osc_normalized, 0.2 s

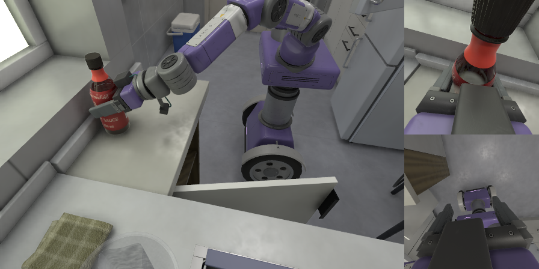R 429 11 1022, 0 0 -100, 0 -100 0, 94. L 612 627 902, 91 3 -42, 3 -100 0, 73. Camera 296 1066 1266, 9 -70 -71, -99 -13 0

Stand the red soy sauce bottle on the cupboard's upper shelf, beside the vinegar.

[0.000, 0.000, 0.000, 0.000, 0.000, 0.000, -1.00, -0.048, 0.002, 0.082, 0.001, 0.000, 0.006, -0.34]
